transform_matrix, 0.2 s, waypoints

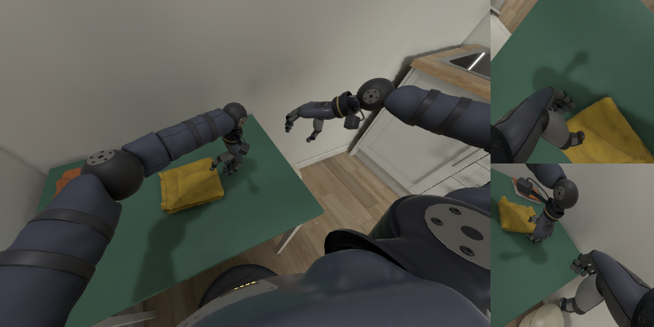R 446 -368 164, 14 10 -98, 80 58 17, 60, tips 15 9 124, 21 84 125, 4 84 125, -13 84 122, -27 87 109. L 491 -90 49, 4 73 -68, 4 68 73, 50, tips 15 -14 124, 21 -79 125, 4 -80 125, -13 -80 122, -27 -82 109. Base. Head -23 52. Camera 119 -30 560, 56 -24 -79, -40 -92 0
right matrix: -0.590 0.795 0.140 0.446 0.808 0.581 0.104 -0.368 0.001 0.174 -0.985 0.164; gripper: 0.060; thumb: 0.015 0.009 0.124; index: 0.021 0.084 0.125; middle: 0.004 0.084 0.125; ring: -0.013 0.084 0.122; little: -0.027 0.087 0.109
left matrix: -0.998 0.038 0.044 0.491 0.058 0.683 0.728 -0.090 -0.002 0.730 -0.684 0.049; gripper: 0.050; thumb: 0.015 -0.014 0.124; index: 0.021 -0.079 0.125; middle: 0.004 -0.080 0.125; ring: -0.013 -0.080 0.122; little: -0.027 -0.082 0.109
base: 0.000 0.000 0.000
head: -0.407 0.911

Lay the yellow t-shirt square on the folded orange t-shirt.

right matrix: -0.590 0.795 0.140 0.447 0.808 0.581 0.104 -0.368 0.001 0.174 -0.985 0.164; thumb: 0.015 0.009 0.125; index: 0.021 0.085 0.125; little: -0.028 0.087 0.109
left matrix: -0.998 0.042 0.040 0.491 0.058 0.674 0.736 -0.087 0.004 0.737 -0.675 0.045; gripper: 0.051; index: 0.021 -0.080 0.125; middle: 0.004 -0.079 0.125
